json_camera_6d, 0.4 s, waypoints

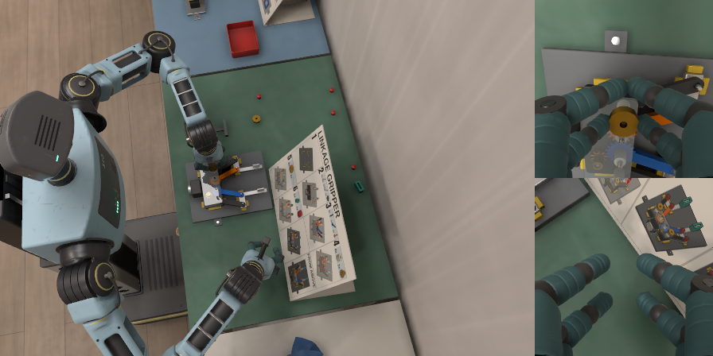R -1 209 1273, 26 -18 95, 90 40 -17, 20, tips 19 -18 131, 19 18 131, -19 18 131, -19 -18 131. L -174 -52 1428, -1 29 96, 97 -22 8, 0, tips 19 9 128, 19 -4 126, -19 -18 131, -19 18 130. Base. Camera 1371, -2 -37 -93
{"right": {"position": [-0.001, 0.209, 1.273], "rotation": [0.348, -0.899, -0.266, 0.901, 0.399, -0.169], "gripper": 0.020, "thumb": [0.019, -0.018, 0.131], "index": [0.019, 0.018, 0.131], "middle": [-0.019, 0.018, 0.131], "ring": [-0.019, -0.018, 0.131]}, "left": {"position": [-0.174, -0.052, 1.428], "rotation": [-0.233, -0.931, 0.281, 0.972, -0.221, 0.077], "gripper": 0.000, "thumb": [0.019, 0.009, 0.128], "index": [0.019, -0.004, 0.126], "middle": [-0.019, -0.018, 0.131], "ring": [-0.019, 0.018, 0.130]}, "base": [0.000, 0.000, 0.000]}

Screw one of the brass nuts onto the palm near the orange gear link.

{"right": {"position": [-0.001, 0.209, 1.273], "rotation": [0.348, -0.899, -0.266, 0.901, 0.399, -0.169], "gripper": 0.020, "thumb": [0.019, -0.018, 0.131], "index": [0.019, 0.018, 0.131], "middle": [-0.019, 0.019, 0.131], "ring": [-0.019, -0.018, 0.131]}, "left": {"position": [-0.158, -0.047, 1.425], "rotation": [0.738, -0.656, 0.157, 0.670, 0.686, -0.284], "gripper": 0.000, "thumb": [0.019, 0.010, 0.128], "index": [0.019, -0.005, 0.127], "middle": [-0.019, -0.005, 0.126], "ring": [-0.019, 0.006, 0.126]}, "base": [0.000, 0.000, 0.000]}
